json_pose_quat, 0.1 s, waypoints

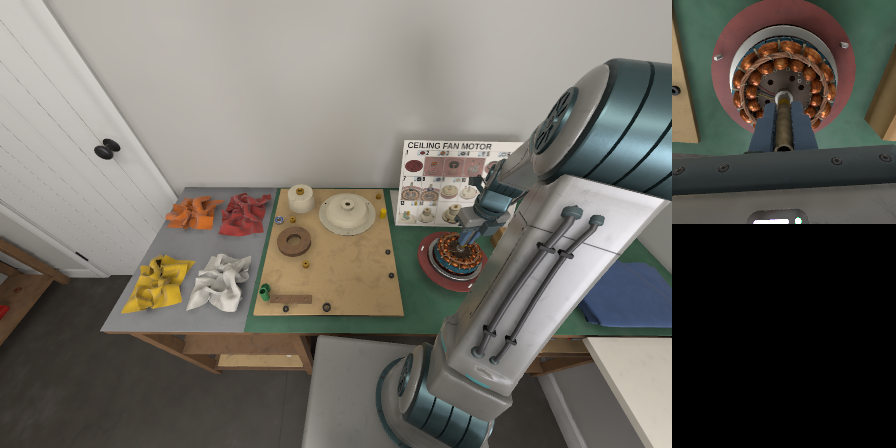R 450 -165 150, 1 0 -100, 27 -96 0, 14. Base. Camera 1 158 717, 64 7 -77, 10 -99 0
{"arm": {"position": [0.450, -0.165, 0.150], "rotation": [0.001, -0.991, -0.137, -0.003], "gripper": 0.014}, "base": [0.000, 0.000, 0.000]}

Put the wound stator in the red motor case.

{"arm": {"position": [0.448, -0.166, 0.149], "rotation": [0.001, -0.991, -0.137, 0.002], "gripper": 0.000}}
